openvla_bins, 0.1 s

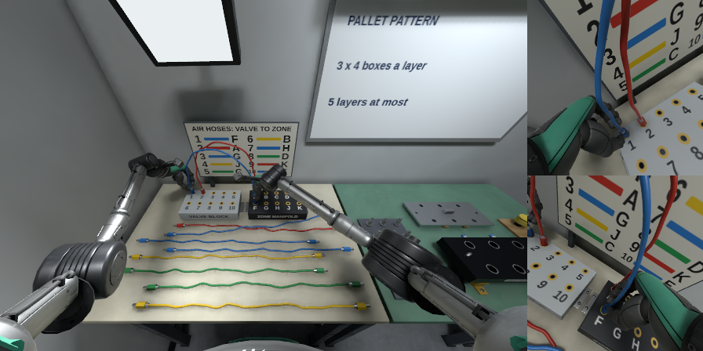R -30 84 712, -18 76 62, -8 -64 76, 4, tips 15 37 124, 24 55 126, 6 56 125, -10 41 62, -21 40 56. L -322 44 756, 19 77 61, -8 63 -77, 18, tips 15 -31 124, 24 -63 125, 6 -64 125, -10 -40 66, -21 -39 59. Base. Head 0 40. Camera 617, 0 -76 -65

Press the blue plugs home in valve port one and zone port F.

133 126 124 128 129 127 47 128 128 128 128 129 128 128 128 128 128 128 128 128 128 128 124 126 124 128 127 129 49 128 128 128 128 128 128 128 128 128 128 128 128 128 128 128 128 128 128 128 128
